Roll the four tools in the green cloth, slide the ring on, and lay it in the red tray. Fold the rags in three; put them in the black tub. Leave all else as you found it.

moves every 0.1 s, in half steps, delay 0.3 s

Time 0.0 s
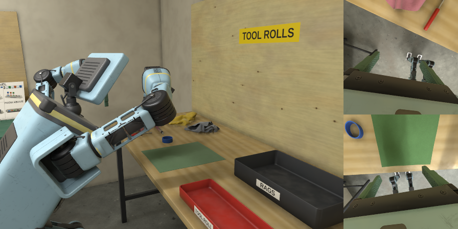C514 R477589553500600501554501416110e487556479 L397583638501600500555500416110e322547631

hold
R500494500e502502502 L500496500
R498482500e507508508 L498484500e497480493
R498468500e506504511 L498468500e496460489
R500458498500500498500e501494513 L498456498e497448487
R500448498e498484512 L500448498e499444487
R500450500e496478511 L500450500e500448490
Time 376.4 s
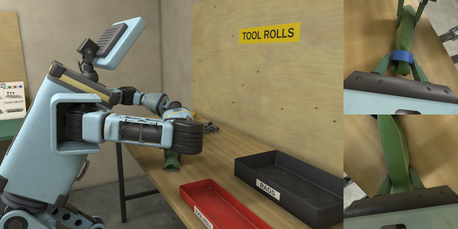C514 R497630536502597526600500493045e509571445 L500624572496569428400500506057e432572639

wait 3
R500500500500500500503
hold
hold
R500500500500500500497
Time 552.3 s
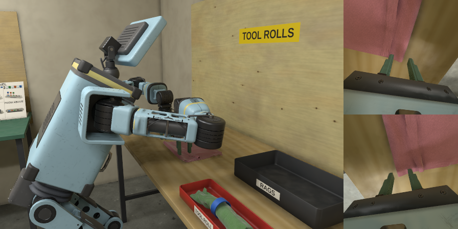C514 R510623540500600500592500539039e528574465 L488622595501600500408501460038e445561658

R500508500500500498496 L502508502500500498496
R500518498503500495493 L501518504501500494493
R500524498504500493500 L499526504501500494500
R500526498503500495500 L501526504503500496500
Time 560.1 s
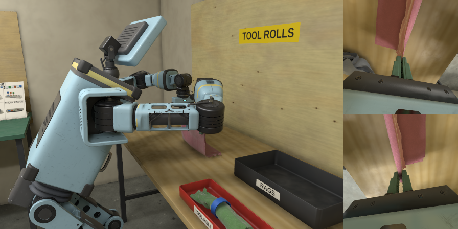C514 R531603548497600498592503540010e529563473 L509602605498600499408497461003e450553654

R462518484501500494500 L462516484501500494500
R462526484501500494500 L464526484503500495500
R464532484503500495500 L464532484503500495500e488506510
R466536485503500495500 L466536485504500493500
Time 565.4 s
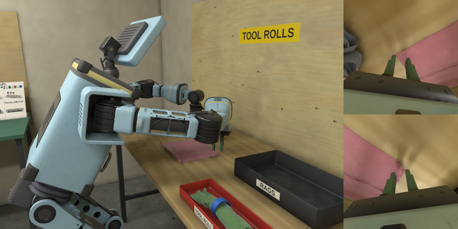C514 R549626554499600500593501463026e528575480 L529626614500600500462500407026e459565645

R500512500e500498498 L500512500
R500508500
R500502500 L500502500
hold
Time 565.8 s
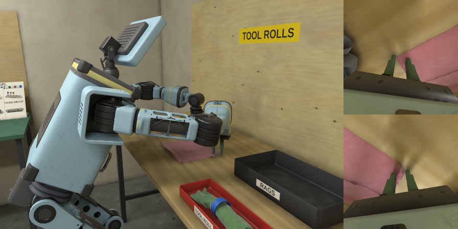C514 R549630554499600500593501463026e528576480 L530630614500600500463500407026e459567644

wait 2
R500502500 L500504500
R500506500
R500508500 L500506500
R500508500
R500510500
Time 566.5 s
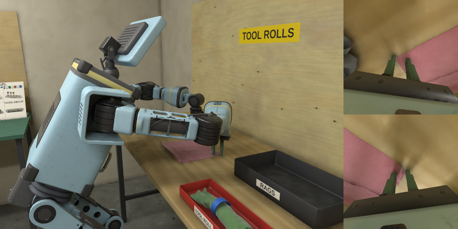C514 R549631554499600500593501463026e528576479 L530630614500600500463500407026e459567644

R500510500500500500495 L500508500500500500494
hold
R500508500
hold
R502508500500500500497 L500508500500500502497
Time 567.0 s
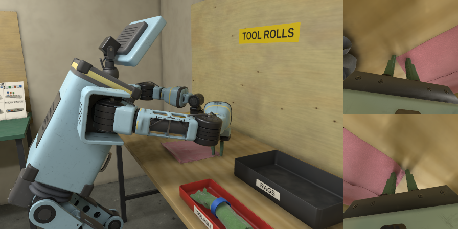C514 R549631554499600500593501463021e528576479 L530630614500600500463500407021e459567644

hold
R500508498500500500496 L500506500500500500496
hold
R502508498498500500496 L502508502500500500496
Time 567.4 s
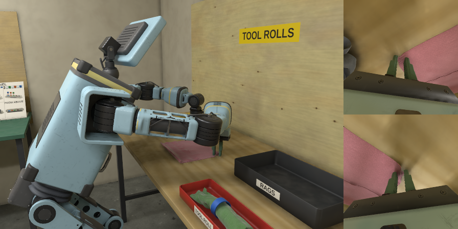C514 R549631554499600500593501463018e528576479 L530630614500600499463500407018e459567644

hold
R502508498500500500497 L500508502500500500497
hold
R502508498500500500495 L500508502502500502495
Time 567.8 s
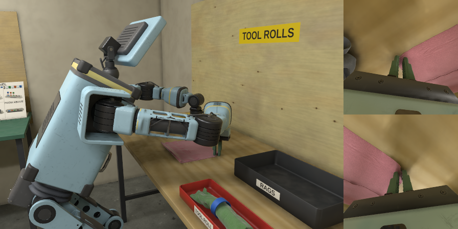C514 R549631554499600500593501463011e528576480 L530630614500600499463500407011e459567644

hold
hold
L502508502500500500500
hold
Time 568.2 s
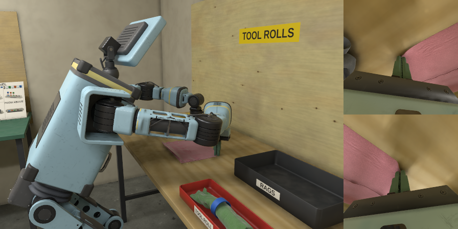C514 R549631554499600501593501463002e528576479 L530630614500600500463500407000e460567644

hold
hold
hold
hold
R502510498
hold
R502508498
hold
hold
hold
hold
hold
R502510498
hold
R502508498
hold
hold
hold
hold
hold
R502510498
hold
R502508498
hold
L500510502
hold
L500508502
R502510498
hold
R502508498
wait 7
R502510498
hold
R502508498
L500510502
hold
hold
L500508502
hold
R502510498
hold
R502508498
hold
hold
hold
hold
hold
L502498502
L500494502
L500490502
L500488500502500500500
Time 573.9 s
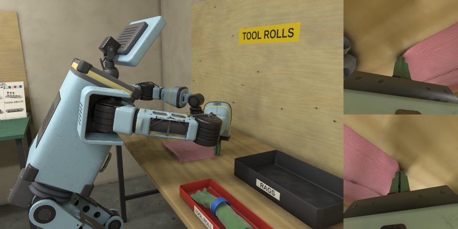C514 R549631554499600501593501463002e528577479 L530630614500600499463500407000e459567644

L502492500
hold
L502500500
hold
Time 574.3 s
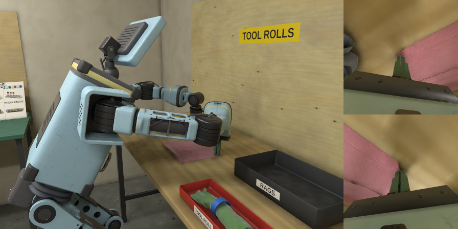C514 R549631554499600500593501463002e528577479 L529628614500600500463500407000e459566644

hold
hold
hold
L502502500
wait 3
L502502498500500502511
L502502498500500502521
L505502497
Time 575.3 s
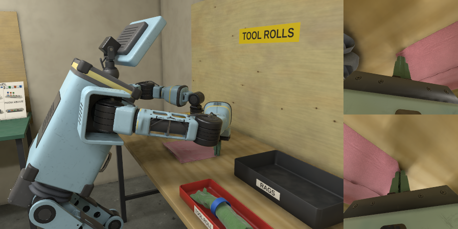C514 R549631554499600500593501463002e528577479 L530627614500600500463500407000e460566644

L504502499500500500513
L504502499
L504502499
L502502498
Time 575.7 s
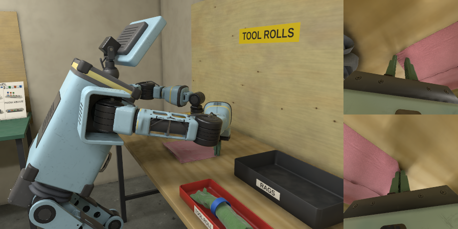C514 R549631554499600500593501463002e528577479 L530628613499600500463500407032e460566643

hold
hold
L502506500
L502510498
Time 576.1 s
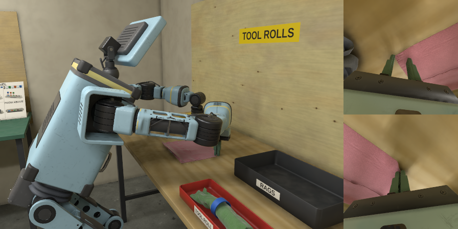C514 R549631554499600500593501463002e528577479 L531628613499600500463500407032e461567643

L500512498
L500512498
hold
hold
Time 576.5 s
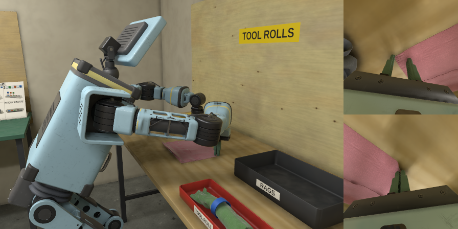C514 R549631554499600500593501463002e528577479 L531629613499600500463500407032e461567643

hold
L500506498
hold
hold
L500508500500500500494
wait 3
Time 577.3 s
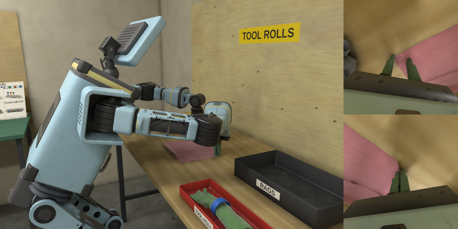C514 R549631554499600500593501463002e528577479 L531630613500600500463500407030e461568643

L500508500500500500496
hold
L500508502500500502496
hold
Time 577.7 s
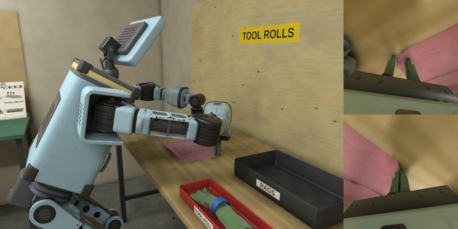C514 R549631554499600501593501463002e528577479 L531630613500600500463500407023e461568643

L502508502500500500495
hold
L500508502500500500495
hold
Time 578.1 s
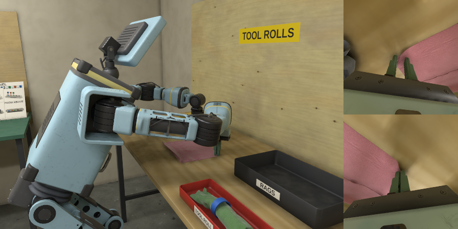C514 R549631554499600501593501463002e528577479 L531630613500600500463500407015e461568643

L500506502502500502497
L500508502
L500508502500500500495
hold
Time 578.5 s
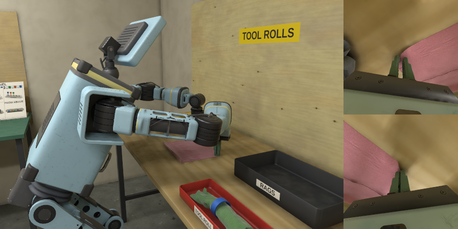C514 R549631554499600501593501463002e528577479 L531630612500600500463500407006e461568643

hold
hold
hold
hold
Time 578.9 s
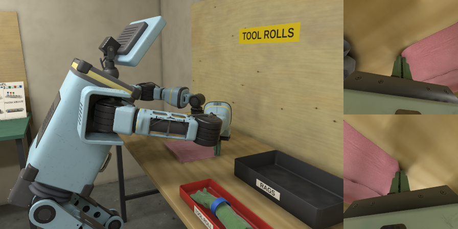C514 R549631554499600501593501463002e528577479 L531630612500600500463500407002e461568643

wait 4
R502498498498498500500 L500498502502504502500
R500488498496494497500 L500486502502508502500
R498476500497488495500 L498476500502512500500
R492470498499482496500 L494470499502518498500
R491478496499484496500 L492478498504516499500
L496490499502508498500
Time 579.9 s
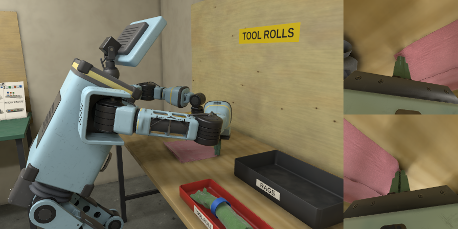C514 R549629554501600499595499468002e528575480 L531627613500600501458501409000e461566643

hold
R502500500
hold
R500500500 L500500500500498500511
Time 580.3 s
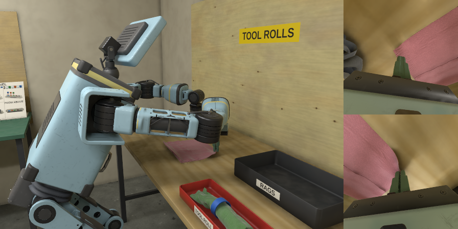C514 R548626553503600498597497475002e528574479 L530624612501600503451503413000e460565644

L502504500500494500500
L504506501498490500517
L506510501498488502500
L506510501498488502511
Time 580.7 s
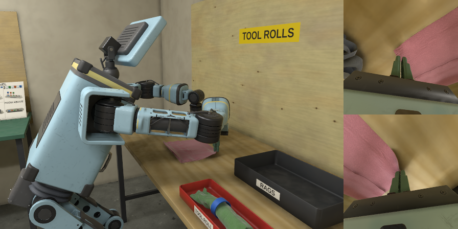C514 R548626553503600498597497475002e528574479 L530625613501600503453503412011e460565644

L504508501498488500500
L502506500498492500500
L502504502498496500500
hold
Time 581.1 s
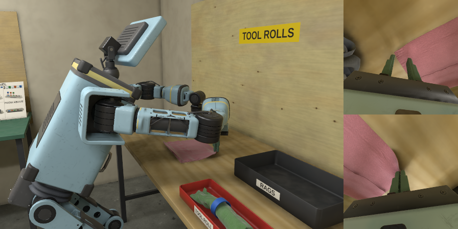C514 R548626553503600498597497474002e528574479 L531626613500600501461501408033e461566643

L500500500
hold
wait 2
L498500500
hold
